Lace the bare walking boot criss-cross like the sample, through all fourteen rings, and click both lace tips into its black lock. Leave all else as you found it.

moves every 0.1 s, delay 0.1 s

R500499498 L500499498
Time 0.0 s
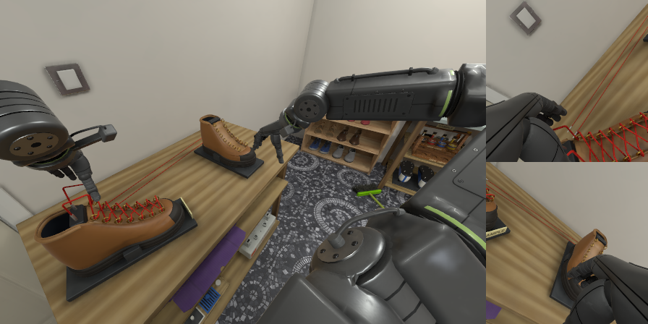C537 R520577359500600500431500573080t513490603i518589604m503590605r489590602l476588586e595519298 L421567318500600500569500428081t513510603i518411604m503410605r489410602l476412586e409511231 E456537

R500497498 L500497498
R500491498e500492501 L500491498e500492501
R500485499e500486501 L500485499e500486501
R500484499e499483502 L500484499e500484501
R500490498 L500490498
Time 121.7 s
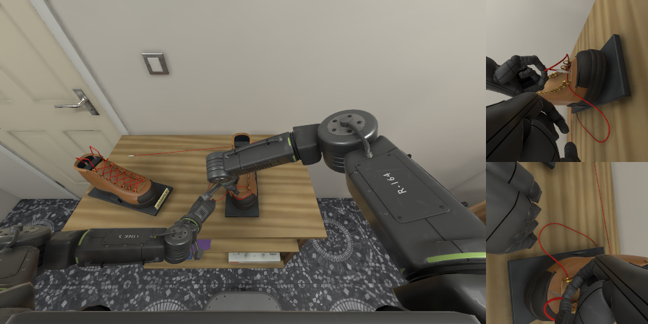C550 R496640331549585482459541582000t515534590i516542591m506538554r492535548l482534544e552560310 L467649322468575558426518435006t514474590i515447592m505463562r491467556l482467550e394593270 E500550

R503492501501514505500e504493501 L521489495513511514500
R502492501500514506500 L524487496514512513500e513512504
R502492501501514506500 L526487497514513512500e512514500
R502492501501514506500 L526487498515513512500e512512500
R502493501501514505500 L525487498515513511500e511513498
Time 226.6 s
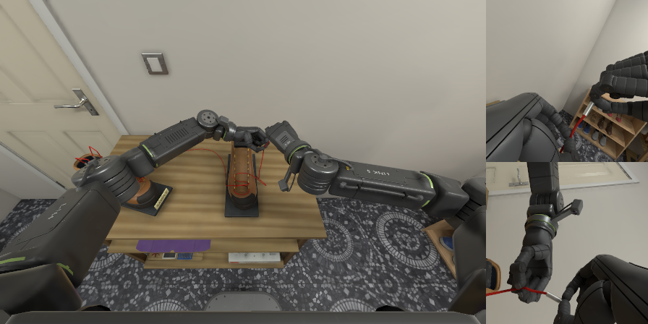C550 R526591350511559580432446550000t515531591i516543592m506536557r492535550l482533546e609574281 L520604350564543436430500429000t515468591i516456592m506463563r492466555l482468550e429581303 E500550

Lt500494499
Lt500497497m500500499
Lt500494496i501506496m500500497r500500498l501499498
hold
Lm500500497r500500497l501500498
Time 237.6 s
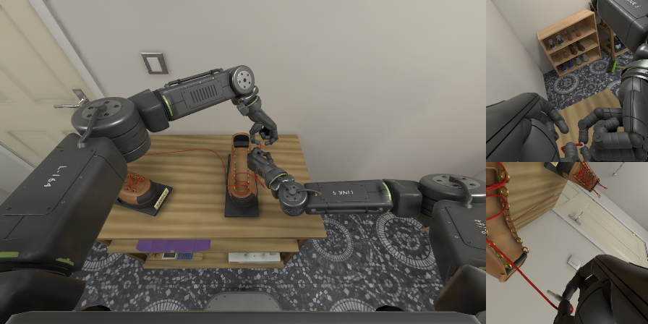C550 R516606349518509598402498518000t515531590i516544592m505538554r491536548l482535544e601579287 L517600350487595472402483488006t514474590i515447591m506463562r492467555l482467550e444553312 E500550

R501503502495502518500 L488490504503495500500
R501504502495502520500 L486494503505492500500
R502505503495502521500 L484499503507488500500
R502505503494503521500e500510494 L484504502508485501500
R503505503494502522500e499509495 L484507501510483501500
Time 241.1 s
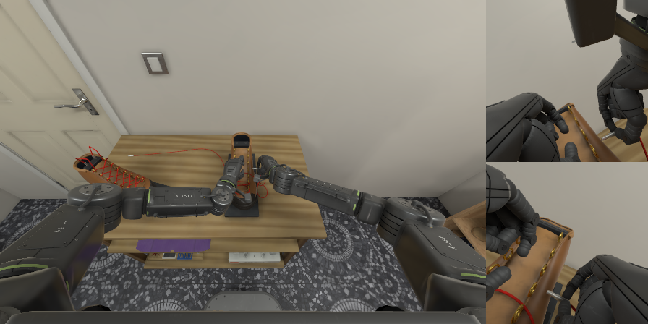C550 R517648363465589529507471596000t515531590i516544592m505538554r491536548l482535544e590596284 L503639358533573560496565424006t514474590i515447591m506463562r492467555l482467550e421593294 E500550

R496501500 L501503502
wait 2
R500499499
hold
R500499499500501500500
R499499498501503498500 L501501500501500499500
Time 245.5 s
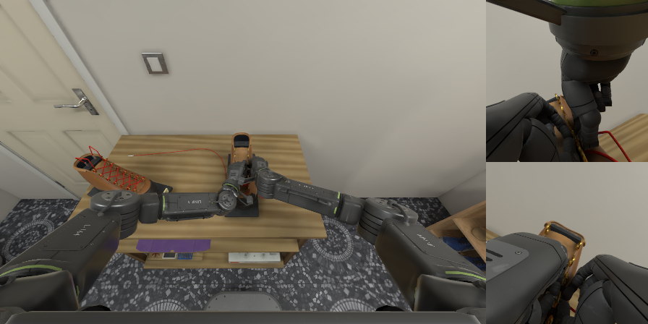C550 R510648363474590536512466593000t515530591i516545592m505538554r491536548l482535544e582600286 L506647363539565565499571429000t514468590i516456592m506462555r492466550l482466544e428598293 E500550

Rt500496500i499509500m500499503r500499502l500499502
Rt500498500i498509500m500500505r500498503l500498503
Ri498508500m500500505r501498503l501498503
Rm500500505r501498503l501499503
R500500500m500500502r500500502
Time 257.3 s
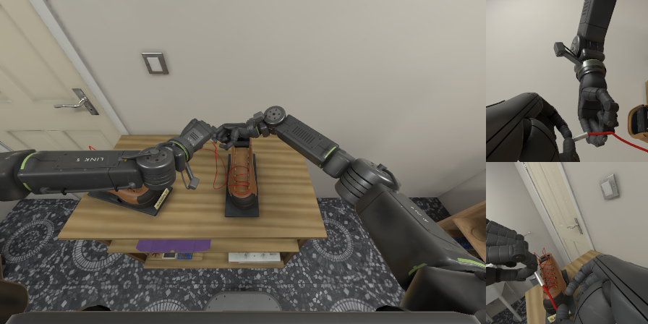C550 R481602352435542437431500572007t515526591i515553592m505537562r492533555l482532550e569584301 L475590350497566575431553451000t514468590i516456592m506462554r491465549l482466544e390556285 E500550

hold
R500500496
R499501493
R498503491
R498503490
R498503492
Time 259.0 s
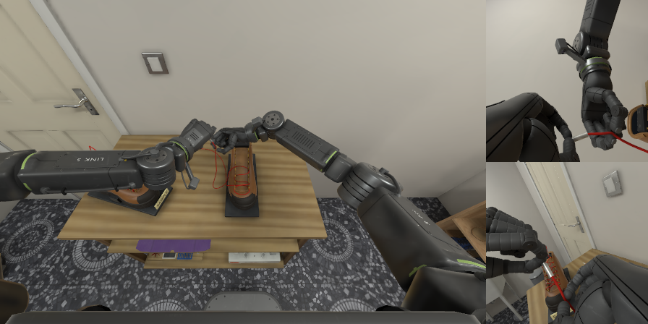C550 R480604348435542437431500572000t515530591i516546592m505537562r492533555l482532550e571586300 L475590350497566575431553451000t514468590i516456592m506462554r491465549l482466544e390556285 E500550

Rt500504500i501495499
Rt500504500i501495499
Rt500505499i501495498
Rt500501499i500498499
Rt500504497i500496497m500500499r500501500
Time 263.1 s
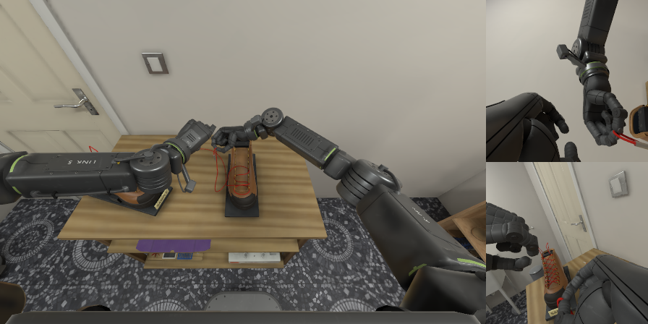C550 R480604348440549437427499569000t515532591i516543592m506537554r492535548l482535543e570584301 L474588347496564577429552452006t514474590i515447592m505463562r491466555l482467550e388555283 E500550

R501495499513488490500 L508512490508504516500
R502495499514487490500 L510515491509505518500e510503512
R501495499514487490500 L511516491510506518500
R502495499514487490500 L510517491510506518500
R501496499513487489500 L510518491510506518500
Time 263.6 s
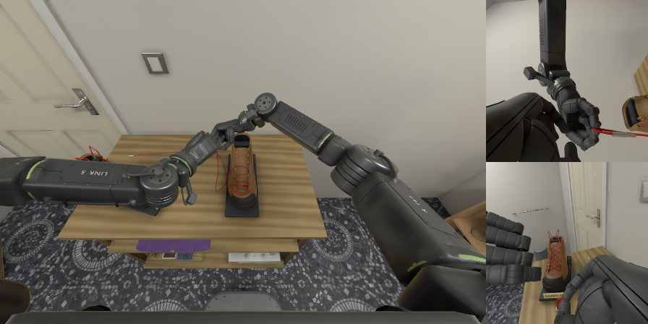C550 R481603348461569439415498553000t515532591i516543592m506537554r492535548l482535543e565576305 L477593343488552585416540463006t514474590i515447592m505463562r491466555l482467550e391557286 E500550

R501495498513486489500e487475507 L509517491510505519500
R501496498514486489500e487473508 L509517491510505519500
R501495498514487490500e489474507 L509516494510505518500
R502496498514487490500e489478505 L509515497510506518500
R502496498514487490500e490476504 L508512500509505517500
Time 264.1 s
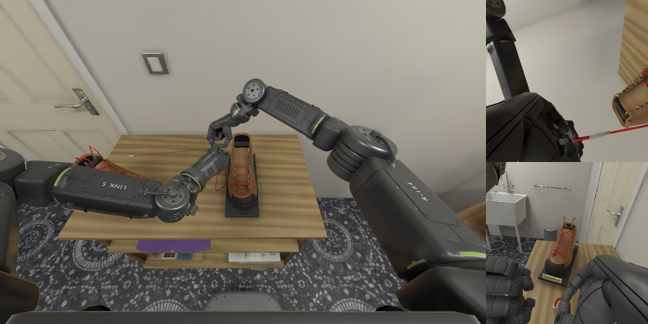C550 R482602349486585449406505534000t515532591i516543592m506537554r492535548l482535543e560566309 L481601340483533593405519476006t514474590i515447592m505463562r491466555l482467550e397561291 E500550

R501496498514487490500 L507509503508504515500
R501496498513488491500 L505506503506503511500
R501497497511489492500e491480502 L504504503504503508500
R501497497508492494500
R501498498505495495500
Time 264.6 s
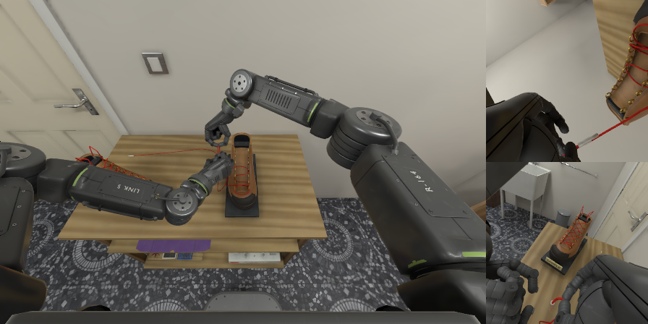C550 R483601349507594467402514517000t515532591i516543592m506537554r492535548l482535543e557557310 L483605341484518597401501483006t514474590i515447592m505463562r491466555l482467550e401562294 E500550

R501498498503497497500
hold
hold
hold
hold
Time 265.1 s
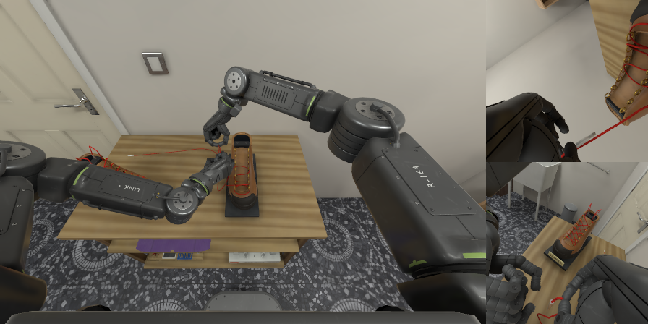C550 R483601349513595472402517513000t515532591i516543592m506537554r492535548l482535543e555553310 L484605342484517597401500484006t514474590i515447592m505463562r491466555l482467550e401562294 E500550

L500500501502500500500
L500501504503500500500e503500502
L500502508505500500500
L500502510505500500500
L500502510506500500500
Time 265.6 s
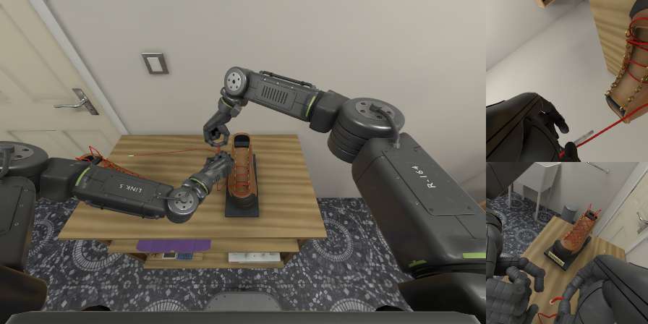C550 R483601349513595472402517513000t515532591i516543592m506537554r492535548l482535543e555553310 L483605343484514598401501484006t514474590i515447592m505463562r491466555l482467550e402562295 E500550

L500501509506500500500
L500501507505500500500
L500500505
L500500502502500500500
hold
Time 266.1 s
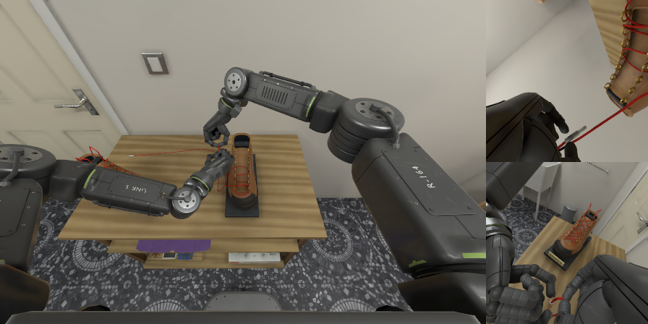C550 R483601349513595472402517513000t515532591i516543592m506537554r492535548l482535543e555553310 L483606348484507599401502484006t514474590i515447592m505463562r491466555l482467550e402564295 E500550

hold
hold
L501499499t500496500i500506499
hold
Li501505500
Lt500497500i500505500
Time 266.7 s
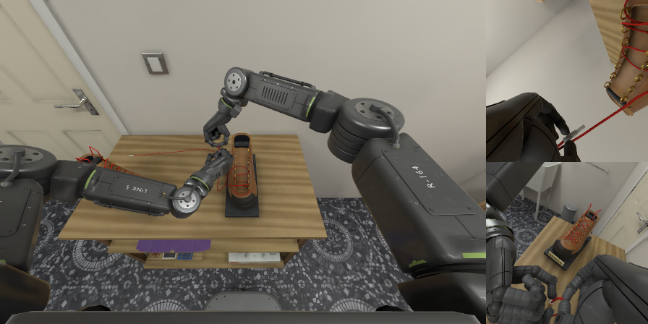C550 R483601349513595472402517513000t515532591i516543592m506537554r492535548l482535543e555553310 L483606348484506599401502484001t514471590i515451592m505463562r491466555l482467550e402565295 E500550

Li500505500
Lt501500500i500503500
Lt501499499i501502498l500500499
Lt501497498i501504497m500500497r500500498l501500498
Li501503497
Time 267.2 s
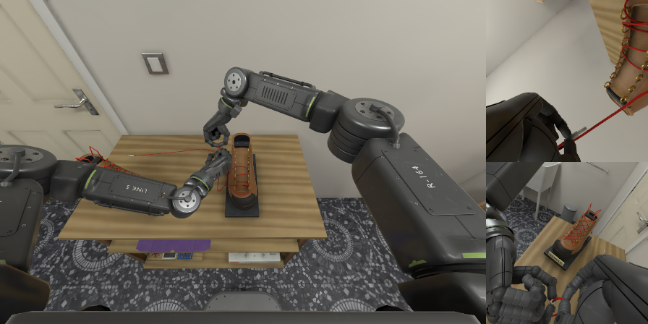C550 R483601349513595472402517513000t515532591i516543592m506537554r492535548l482535543e555553310 L483606348484506599401502484000t515470591i516454592m505463562r491466555l482467550e403565295 E500550

Lt500495498i500504498r500500497l501500498
Lm500500497l501500498
Lr500500498
Lm500500497r500500498l500500498
Lr500500498l500500498
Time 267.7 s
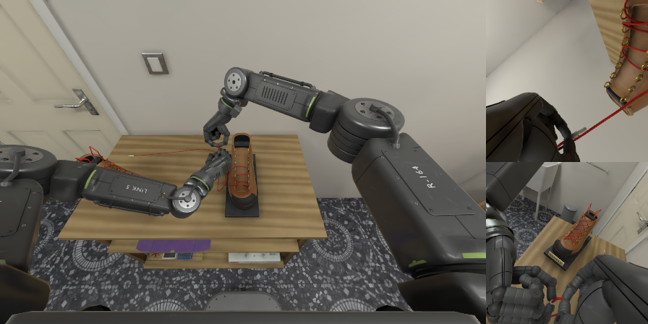C550 R483601349513595472402517513000t515532591i516543592m506537554r492535548l482535543e555553310 L483606348484506599401502484000t514469590i516455591m505463557r492467552l483467547e402565295 E500550

Rt500505498i501496497m500500501r500500501l500500501
Rt500500498i500501498m500501503l501499502 Lm500499498r500499498l500499499
Rt500496499i499507499m500500504r500499505l501499504
Rt500494500i499509500m500499504r500499504l500499503
Rt500494501i499509501m500500503
Ri499504500m499501503r500500502l500500501 Lr500499499l500499499
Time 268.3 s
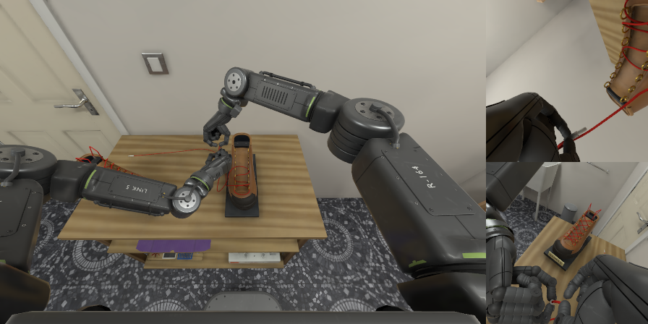C550 R483601349513595472402517513001t515529590i515549591m506537558r492534552l482534547e555553310 L483606348484506599401502484000t514469590i516455591m505462554r492466549l482466545e402565295 E500550

Rt500499500i500501500m500500504l500500501
Rm500500502r500500502l500500501
Rl500500501
Rm500500501l500500501
Rr500500501
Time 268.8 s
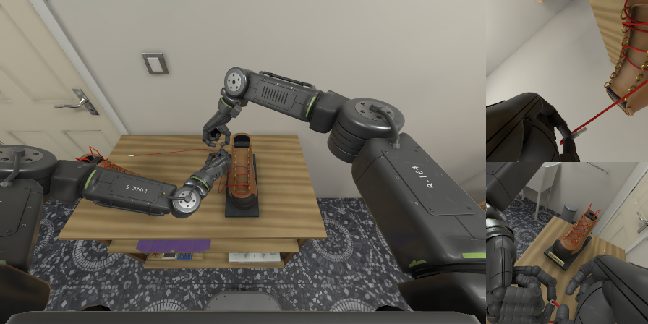C550 R483601349513595472402517513006t515526590i515553592m505537562r492534555l482533548e555553310 L483606348484506599401502484000t514469590i516455591m505462554r492465548l482465544e402565295 E500550

Rl500500501
hold
hold
hold
Rl501499500
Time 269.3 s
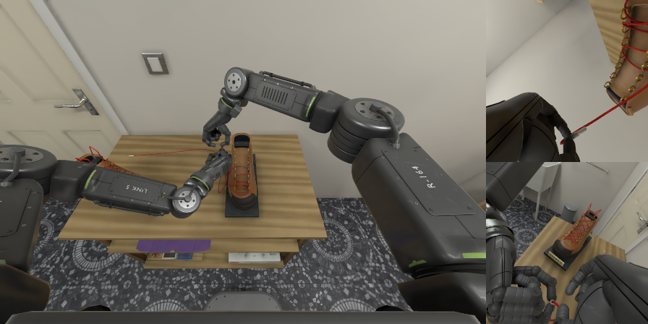C550 R483601349513595472402517513006t515526590i515553592m505537563r492534555l482533550e555553310 L483606348484506599401502484000t514469590i516455591m505462554r492465548l482465544e402565295 E500550

hold
hold
hold
hold
R504495501 L501500500498499497500
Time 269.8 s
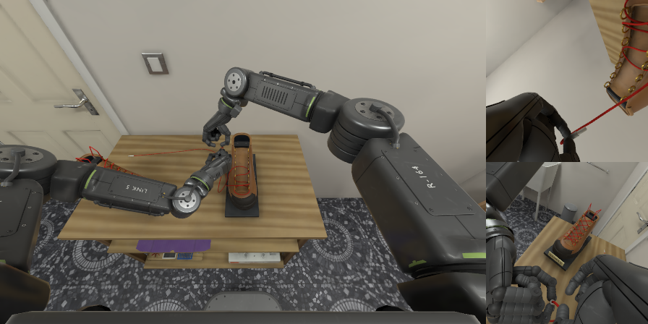C550 R483601349513595472402517513006t515526590i515553592m505537563r492534555l482532550e555553310 L483606348484506599401502484000t514469590i516455591m505462554r492465548l482465544e402565295 E500550

R507492503 L500501501496498493500
R511489505502502501500 L500502503494497489500
R514490505504505501500 L499503504493496487500
R516494505506509501500 L499504505492496485500e501504500
R517499504508512500500 L499504505491496484500
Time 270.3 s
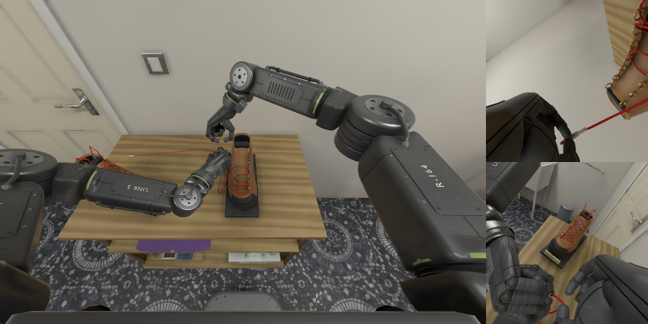C550 R487598351512596474403516517006t515526590i515553592m505537563r492534555l482532550e559552310 L482607350482516597403514479000t514469590i516455591m505462554r492465548l482465544e402566294 E500550

R517504503511515501500 L499504505491495484500
R517506502512516501500 L499504505491495484500
R517507502513517501500 L499504505491495484500
R517508502513518501500 L498504505491495483500
R516509502513518501500 L498504505491495483500
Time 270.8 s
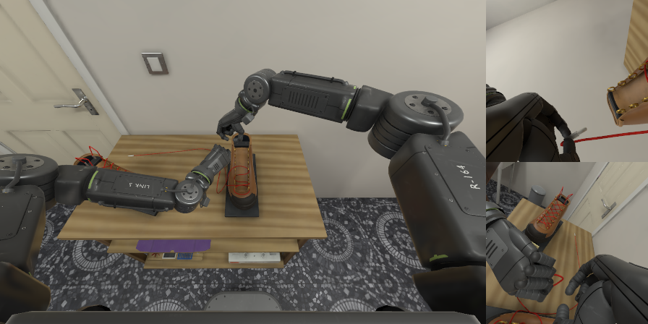C550 R494600354507599489410511542006t515526590i515553592m505537563r492534555l482532550e572549308 L482610352481535592411534469000t514469590i516455591m505462554r492465548l482465544e402569294 E500550

R516509502513518501500 L498504506491495484500
R516509501513517501500e517490493 L498504506491496484500e501503499
R516509501513517501500 L498504505491496484500t501495497i500503499
R516509501513518501500 L497504505491495483500
R516509502513518501500 L497504506491495483500
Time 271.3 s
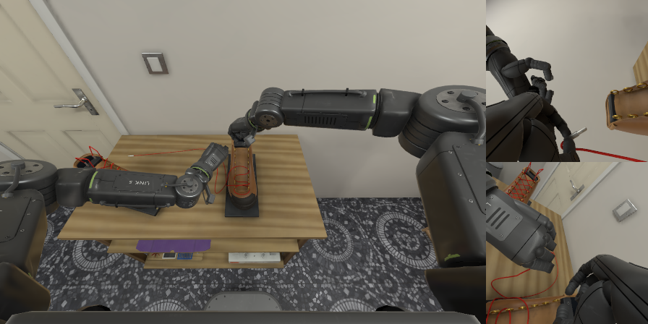C550 R501604355505600508425498566006t515526590i515553592m505537563r492534555l482532550e582545304 L481613355486552584425550457000t514469590i516455592m505462554r492465548l482465544e401571292 E500550

R516509502513518501500 L497504506491495483500
R515509503514518502500 L497505506491495484500
R513510502514517503500 L498507506491495484500
R510511502514515505500 L498509506491496484500e501505499
R506514501514512508500 L499512506491496483500e502506499
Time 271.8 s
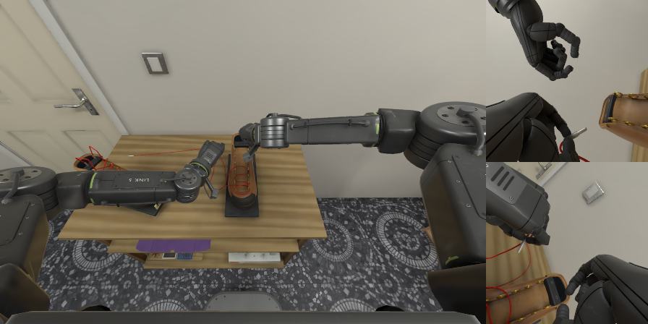C550 R508609357507596527446481582006t515526590i515553592m505537563r492534555l482532550e587551303 L480616358495567574443559443000t514468589i516455592m505462554r492465548l482465544e400574291 E500550

R502516500514509511500 L499516507491495483500
R498519499514506514500 L500519507491495484500t501497499i501504498
R496520498514505516500 L501520507491495484500
R495521498514504517500e502541489 L501521507491495484500
R494521498515504517500e499541488 L501521507491495483500
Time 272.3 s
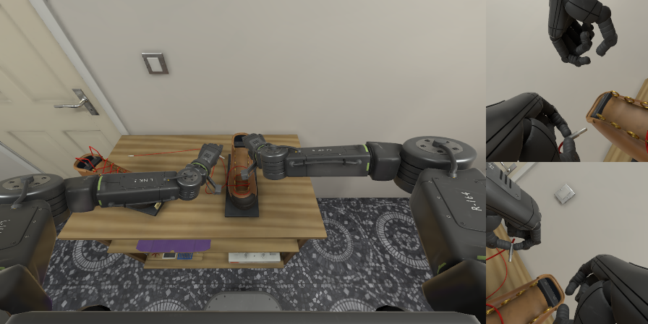C550 R507617358493589546463455581006t515526590i515553592m505537563r492534555l482532550e589566300 L480625361509576564463562431000t515468590i516455592m505462554r492465548l482465544e401578290 E500550

R494521498515503516500 L500521507491496483500
R493521497515503516500 L500522507491496483500
R494521498515503517500 L500522507491495484500
R493522498515504517500 L501522507491495485500
R494522500513503515500 L502520507492496486500e510512501
